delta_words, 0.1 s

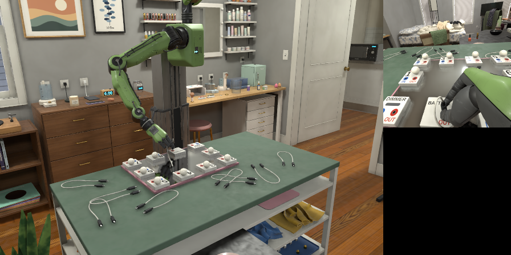R -108 520 1399, 53 80 28, 42 4 -91, 1, tips 13 35 124, 16 58 125, 6 44 66, -10 42 58. Base. Camera 1415, -1 29 96, 100 2 0

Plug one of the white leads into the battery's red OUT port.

R right 0 tipaway 0 close 1t501505499i501495499m500500500r500500500 B500500500
